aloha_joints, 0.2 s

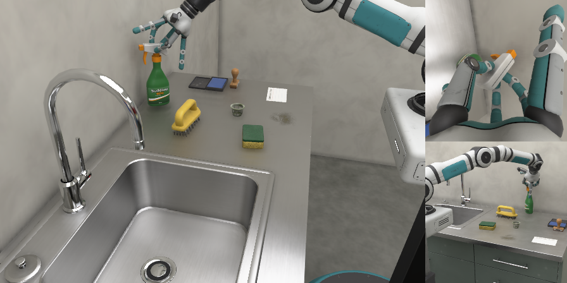R joints 28 65 37 43 57 7, 875 -261 223, 62 33 -71, 57 -81 13, 21, tips 0 -18 146, 103 -34 137, 9 17 145, -10 16 145, -103 -34 137. Torso joints 777. Camera 396 866 607, 20 -82 -53, -97 -25 1
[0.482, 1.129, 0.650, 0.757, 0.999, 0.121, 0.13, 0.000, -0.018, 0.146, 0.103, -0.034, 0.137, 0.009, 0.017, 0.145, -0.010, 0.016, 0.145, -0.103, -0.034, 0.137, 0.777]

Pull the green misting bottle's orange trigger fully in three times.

[0.520, 1.135, 0.628, 0.781, 1.083, 0.034, 0.04, 0.000, 0.004, 0.131, 0.100, -0.033, 0.140, 0.001, -0.001, 0.134, 0.000, -0.001, 0.135, -0.100, -0.033, 0.140, 0.777]
